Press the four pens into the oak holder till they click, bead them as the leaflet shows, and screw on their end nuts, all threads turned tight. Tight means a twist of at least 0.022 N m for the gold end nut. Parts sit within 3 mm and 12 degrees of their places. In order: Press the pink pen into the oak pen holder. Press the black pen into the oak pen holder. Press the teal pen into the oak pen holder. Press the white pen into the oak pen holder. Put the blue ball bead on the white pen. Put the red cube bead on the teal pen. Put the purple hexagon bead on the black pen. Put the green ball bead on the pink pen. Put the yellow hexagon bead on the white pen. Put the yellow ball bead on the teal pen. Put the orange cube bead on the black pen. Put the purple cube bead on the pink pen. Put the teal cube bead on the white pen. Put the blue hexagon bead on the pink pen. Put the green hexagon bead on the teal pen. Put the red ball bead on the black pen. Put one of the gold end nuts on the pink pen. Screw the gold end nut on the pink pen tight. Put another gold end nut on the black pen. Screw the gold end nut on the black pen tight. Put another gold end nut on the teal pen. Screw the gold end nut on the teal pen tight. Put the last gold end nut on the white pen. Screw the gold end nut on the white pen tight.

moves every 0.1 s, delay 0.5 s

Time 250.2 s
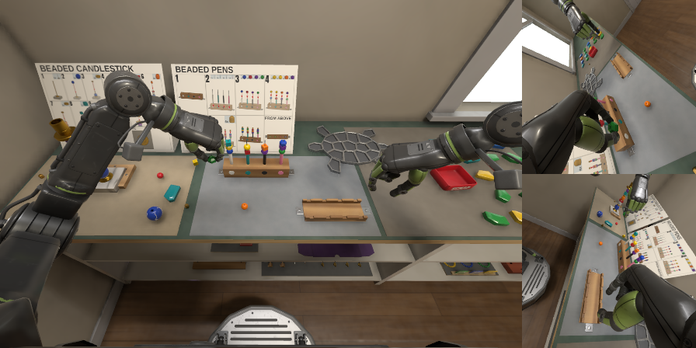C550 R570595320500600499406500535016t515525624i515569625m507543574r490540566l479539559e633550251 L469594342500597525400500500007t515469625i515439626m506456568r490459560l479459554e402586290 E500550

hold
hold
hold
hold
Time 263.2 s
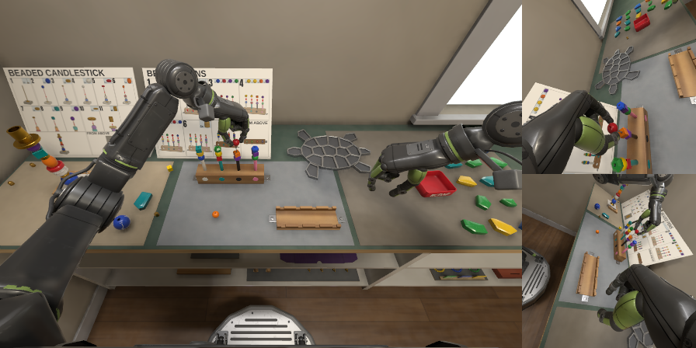C550 R570595320500600499406500535016t515525624i515569625m507543574r490540566l479539559e632550251 L483598363500600500413500451008t516470624i515439625m507456564r490458557l478459552e419583302 E500550

L499500498
L499501498
Lt499494499i501507498
hold
hold
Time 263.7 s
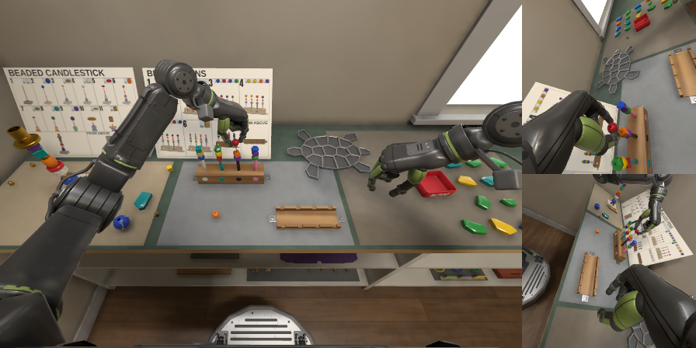C550 R570595320500600499406500535016t515525624i515569625m507543574r490540566l479539559e632550251 L482598363500600500413500451008t517470624i515439625m507456564r490458557l478459552e419583302 E500550

L500501499
L500504499
L499509499
L499513499
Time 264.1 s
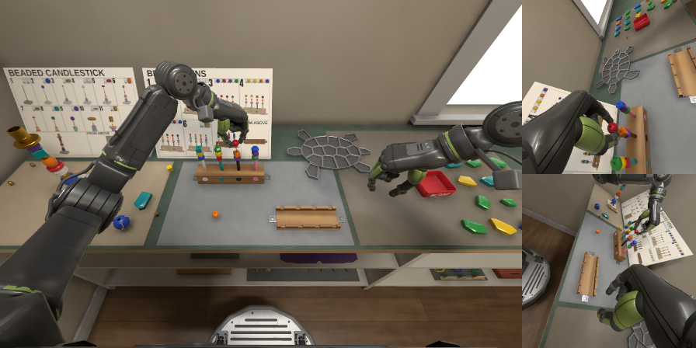C550 R570595320500600499406500535016t515525624i515569625m507543574r490540566l479539559e632550251 L482598362500600500413500451008t516470624i515439625m507456564r490458557l478459552e418583301 E500550

L499511499
L499507499
hold
L499500499
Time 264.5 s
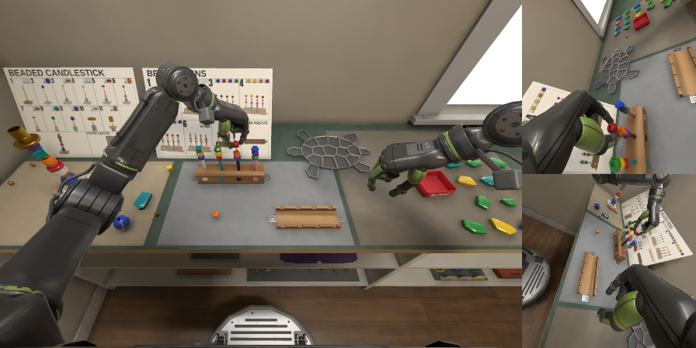C550 R570595320500600499406500535016t515525624i515569625m507543574r490540566l479539559e632550251 L483600362500600500413500451008t515470624i515439625m507456564r490458557l478459552e418584301 E500550

hold
hold
L499499499500498500500t500497499i500503499
L499499499500497500500t499500500i500501500
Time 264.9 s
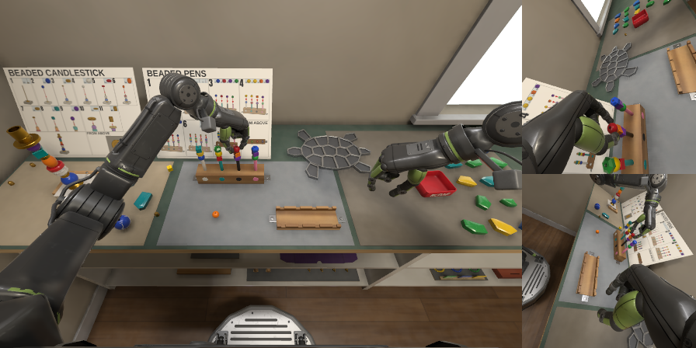C550 R570595320500600499406500535016t515525624i515569625m507543574r490540566l479539559e632550251 L482604362500600500413500451008t515470624i515439625m507456564r490458557l478459552e418586300 E500550

Lt500502500i500498500
Lt500504500i500496500
Lt501506500i500492500m500500502r500500502l500500502
Lt500504500m500502504l500501504
Rt500502500i500498500 Lt500497500i499500500m499501510r500502509l501502507
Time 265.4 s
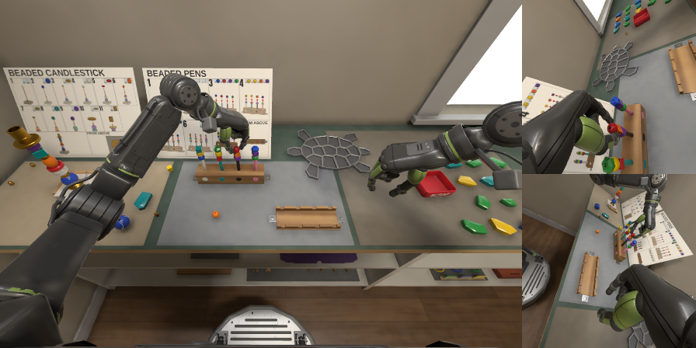C550 R570595320500600499406500535016t515525624i515569625m507543574r490540566l479539559e632550251 L482604362500600500414500449008t515471624i515439625m507456564r490458557l478459552e418586300 E500550

R503501503500503500500t500504499i500496499m500500499r500500499 L499491499500501500500t500493499i500506499m499500508r500502507
R510504510500507500500t500501500i500499500m499500500 L499480498501502500500t500497500i500502500
R517507518500512500500t500502500i500497500 L503476495504504500500t500497499i501503499
R523510525501516499500t501506499i501494499m500500498r500501498l500500498 L506478490509505502500t500501500i500499500m500500501
